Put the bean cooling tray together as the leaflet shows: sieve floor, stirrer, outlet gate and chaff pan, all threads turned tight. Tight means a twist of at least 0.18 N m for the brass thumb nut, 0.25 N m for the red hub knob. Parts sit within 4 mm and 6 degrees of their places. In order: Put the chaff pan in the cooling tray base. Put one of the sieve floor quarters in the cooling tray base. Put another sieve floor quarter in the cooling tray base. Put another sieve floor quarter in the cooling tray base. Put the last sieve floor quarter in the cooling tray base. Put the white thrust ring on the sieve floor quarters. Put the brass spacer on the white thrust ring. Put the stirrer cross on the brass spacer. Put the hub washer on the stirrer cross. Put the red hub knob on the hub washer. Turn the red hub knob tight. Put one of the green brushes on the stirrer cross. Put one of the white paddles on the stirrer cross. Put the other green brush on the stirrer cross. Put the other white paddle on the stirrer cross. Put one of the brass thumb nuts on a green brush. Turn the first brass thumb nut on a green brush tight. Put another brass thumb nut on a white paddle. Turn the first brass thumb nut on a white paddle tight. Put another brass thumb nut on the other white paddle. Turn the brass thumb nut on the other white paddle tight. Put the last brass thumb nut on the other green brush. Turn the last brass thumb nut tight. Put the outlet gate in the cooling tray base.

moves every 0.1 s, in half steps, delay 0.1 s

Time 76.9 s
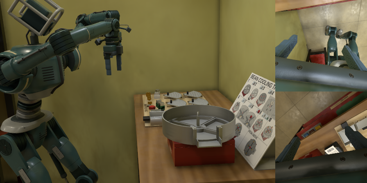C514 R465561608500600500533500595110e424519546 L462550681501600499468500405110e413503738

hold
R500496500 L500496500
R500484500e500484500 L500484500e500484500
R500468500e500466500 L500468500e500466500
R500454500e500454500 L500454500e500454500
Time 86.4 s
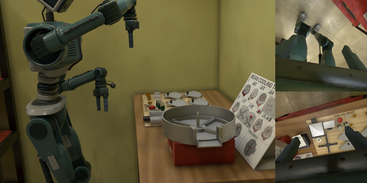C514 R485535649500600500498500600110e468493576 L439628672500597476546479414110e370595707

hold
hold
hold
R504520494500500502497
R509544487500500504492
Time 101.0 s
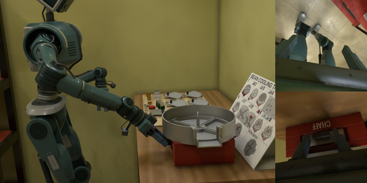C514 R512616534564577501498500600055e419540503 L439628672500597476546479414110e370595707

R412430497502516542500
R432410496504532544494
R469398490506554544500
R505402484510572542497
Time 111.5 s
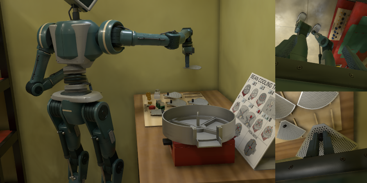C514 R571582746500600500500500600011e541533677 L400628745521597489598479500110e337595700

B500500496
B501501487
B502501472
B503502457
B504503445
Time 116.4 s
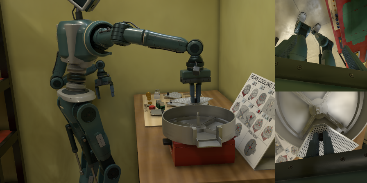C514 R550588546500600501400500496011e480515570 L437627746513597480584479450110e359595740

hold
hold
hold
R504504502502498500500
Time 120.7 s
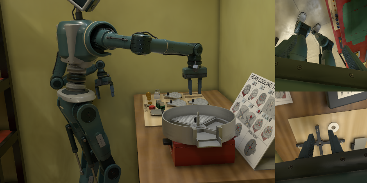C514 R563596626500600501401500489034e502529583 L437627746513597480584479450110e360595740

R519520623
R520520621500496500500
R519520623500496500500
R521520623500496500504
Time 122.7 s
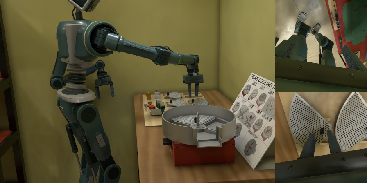C514 R572620698500600500402500482025e523550643 L437628746513597480584479450110e360595740

R496538502
R500530500
R500518500
hold
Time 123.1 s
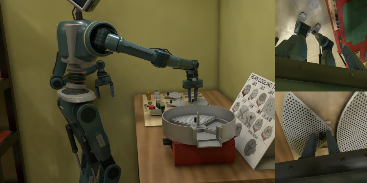C514 R572627699500600500402500482025e522552645 L437628746513597480584479450110e360595740

hold
R500500500500500500475
hold
hold
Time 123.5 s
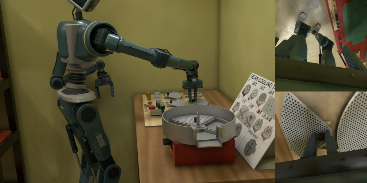C514 R572627698500600500402500482012e522552645 L437628746513597480584479450110e360595740

hold
hold
hold
R500478500
R499454492500496500500
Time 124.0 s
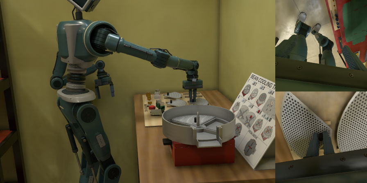C514 R572626698500600500402500482011e522552645 L437628746513597480584479450110e360595740

R494432464500480500500
R487426431500462500500
R482432403500446502500
R478446388500436502500
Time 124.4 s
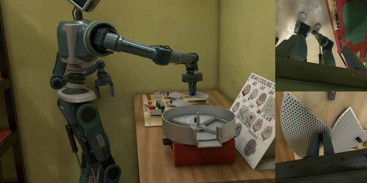C514 R569610683500600500412500453011e523545627 L437628746513597480584479450110e360595740

R476456382500432502500
R475460378500432502500
R476460380498432500500
R476460380498430500500
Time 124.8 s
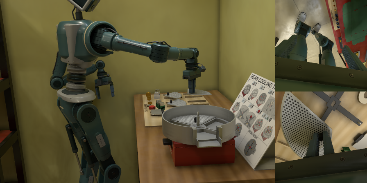C514 R565603661501600500439500420011e517538603 L437628746513597480584479450110e360595740

R476460380500430502500
R478462380500432502500
R477464378500432500500
R476466380500432500500
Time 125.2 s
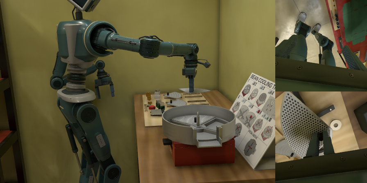C514 R559594632501600500492500400011e504530585 L437628746513597480584479450110e360595740

R476468380500432500500
R475470378500430500500
R475474378500430500500
R475476378500432500500
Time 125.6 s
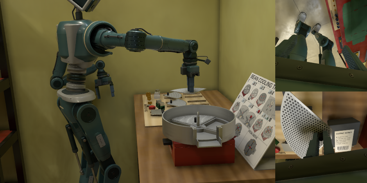C514 R554588607501600501541500409011e489520574 L437628746513597480584479450110e360595740

R475480376500432502500e439474470
R475482376500430502500e443480476
R475484376500430500500e450482481
R475484374500430500500e454486485
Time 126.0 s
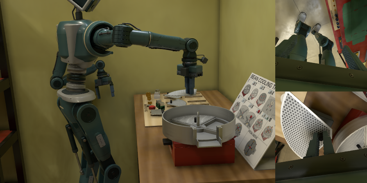C514 R549585580500600501580500440011e477515569 L437628746513597480584479450110e360595740

R475486378500432500500
R475486378500432500500
R475486378500432500500
R476488380500432500500
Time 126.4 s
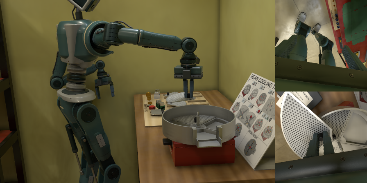C514 R545582557501600502598500479011e471514567 L437628746513597480584479450110e359595740

R477502390500436500500
R480516404498444502500
R487530435498462502500
R492538465498480500500
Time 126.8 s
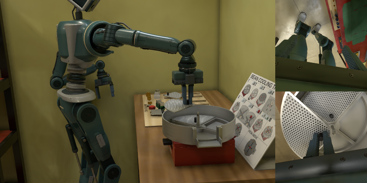C514 R541585537500600501599500517011e473516567 L437627746513597480584479450110e359595740

R499526488500492500500
hold
R500500502
hold
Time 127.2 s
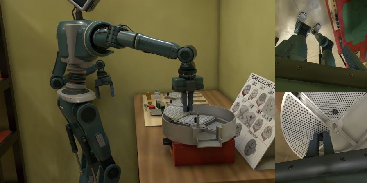C514 R541589536500600501598500520011e475517568 L437628746513597480584479450110e359595740

hold
R500506502
R502512502500498500500
R502518502
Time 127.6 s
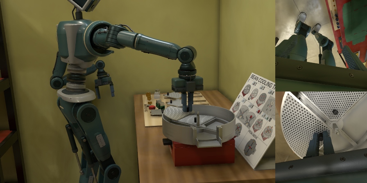C514 R541591536500600501598500521011e475517568 L437628746513597480584479450110e359595740

R500522500
R498532500
R498540500
R498538500
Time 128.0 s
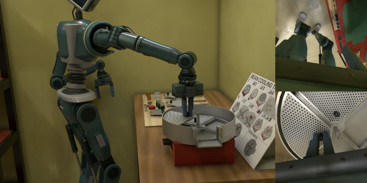C514 R541598536500600502598500521011e477519568 L437628746513597480584479450110e359595740

R496532500
R496524500
R496518498
R498514500
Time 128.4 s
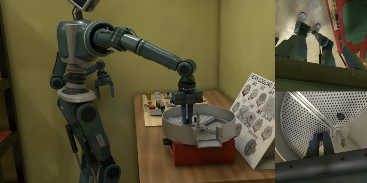C514 R540603536500600502598500521011e478520569 L437628746513597480584479450110e359595740

R500512500
hold
R500502500
hold
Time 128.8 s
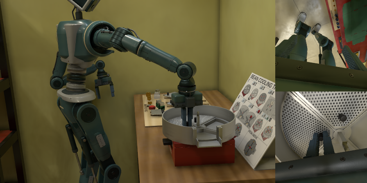C514 R540604536500600501598500521011e479520569 L437628746513597480584479450110e359595740

hold
R500502500500500500512
hold
hold
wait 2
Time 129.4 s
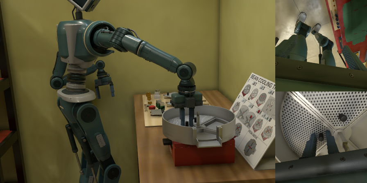C514 R540605536500600502598500521023e479520569 L437628746513597480584479450110e359595740

hold
R500478500e489498495
R500454500e479494492
R500430500e475490491
R499420508
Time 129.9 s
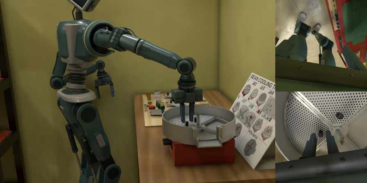C514 R540596536500600501598500521023e476519568 L437628746513597480584479450110e360595740

R501428546
R501448586500500502503
R501476612
R500500623500502500500
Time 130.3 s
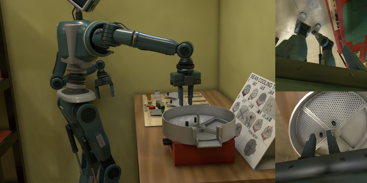C514 R540585551500600501598500521026e468514566 L437628746513597480584479450110e360595740

R501514627e488496497
R501516629
R501516629
R501516629502500500503
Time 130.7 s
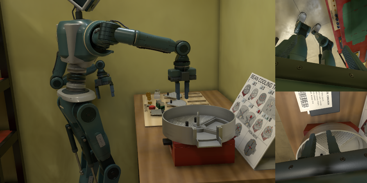C514 R540588581500600501598500520026e468513566 L437628746513597480584479450110e359595740

R503516626
R501516627500500500504
R501516627e552526515
R501514627
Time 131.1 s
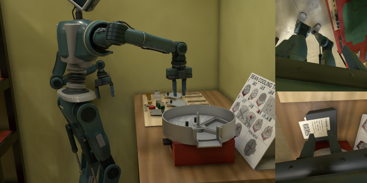C514 R540591608500600500598500520031e477516568 L437628746513597480584479450110e359595740

R503514626
R501514625
R501516627500502500500
R501516627500502500503
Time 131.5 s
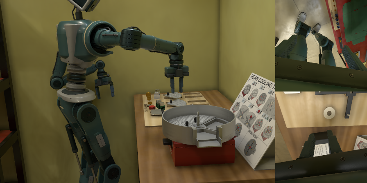C514 R540594631500600500598500520031e492523575 L437627746513597480584479450110e360595740

R501514627
R501514627
R503514626
R503514626e569536587
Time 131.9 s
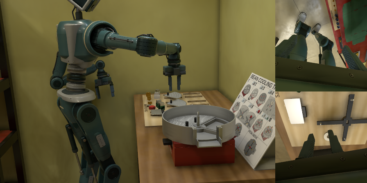C514 R540597661500600500598500519034e508532590 L437628746513597480584479450110e360595740

R501514627e564528596
R501514625500500498503
R499516627
R501516627502502500500
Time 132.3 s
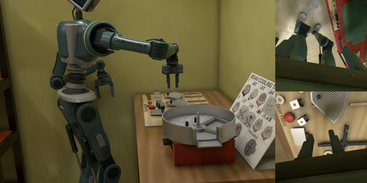C514 R540600685500600500598500519037e521538612 L437627746513597480584479450110e360595740

R501516625
R501514625
R501514629
R503514626500500498503
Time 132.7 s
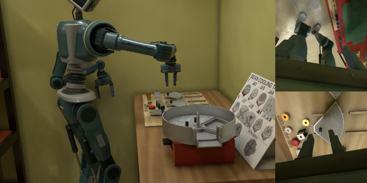C514 R540603715499600500598501518037e525543637 L437628746513597480584479450110e360595740

R501516625
R500518619
R501528608
R503538590
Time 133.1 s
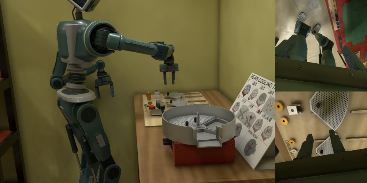C514 R540608739500600499598500518040e521545664 L437628746513597480584479450110e360595740

R504546560
R503546530
R503530508
R502512500
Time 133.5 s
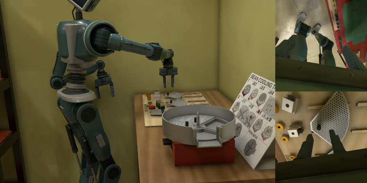C514 R540616745500600500598500518040e516548675 L437628746513597480584479450110e360595740

hold
hold
R496514502500500500490
R492528503500500500486
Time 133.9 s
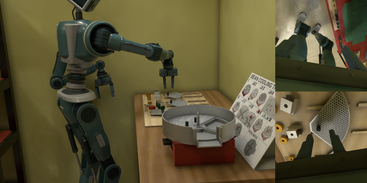C514 R540616745500600500598500518036e515548675 L437628746513597480584479450110e360595740

R490538503
R494540503
R496538502
R498532500
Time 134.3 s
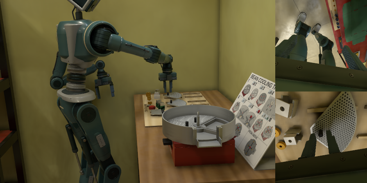C514 R539625746500600500598500518026e513552677 L437628746513597480584479450110e360595740

R500520498
hold
hold
R500498500500500500474
hold
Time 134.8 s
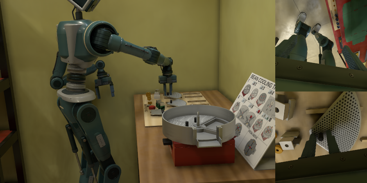C514 R539627745500600500598500518025e512553677 L437628746513597480584479450110e360595740

hold
hold
hold
hold
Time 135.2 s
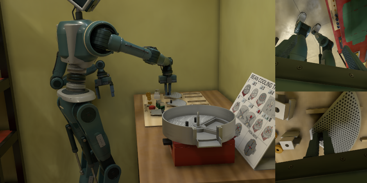C514 R539627745500600500598500518011e512553677 L437628746513597480584479450110e360595740

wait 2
R500482502
R500460502
R500436500
R500422500
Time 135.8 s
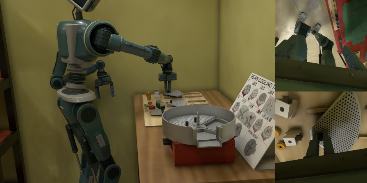C514 R539618745500600500598500518011e515550675 L437628746513597480584479450110e360595740

R502414500
R500414500
R498416500
R500416500
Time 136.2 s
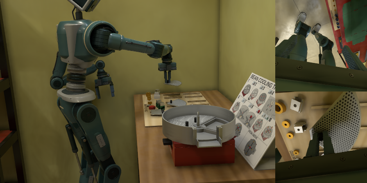C514 R539600745500600500598500518011e519542673 L437628746513597480584479450110e360595740

R500416500
R500418500
R500430500
R500446500
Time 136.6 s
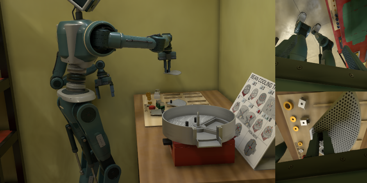C514 R539584745500600500598500518011e521534672 L437628746513597480584479450110e360595740

R500472500
hold
R500500500
hold
hold
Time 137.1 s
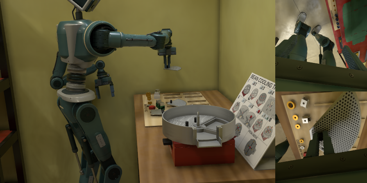C514 R539582745500600500598500518011e521532672 L437628746513597480584479450110e360595740

B498496493
B495488481
B491480467
B488474456
B486470449
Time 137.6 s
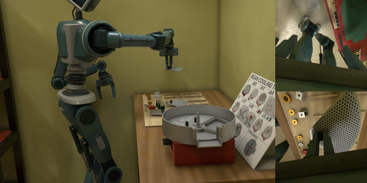C514 R545582726500600500600500510011e520532655 L443628735511597479579479443110e366595736

B486469447
B486470449
B488474456
B491480466
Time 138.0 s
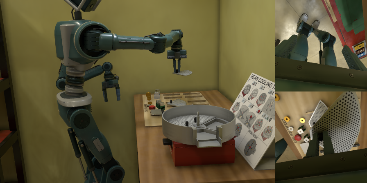C514 R551582692500600500600500495011e516532625 L452627716507597478570479432110e375595729

B495488479
hold
hold
hold
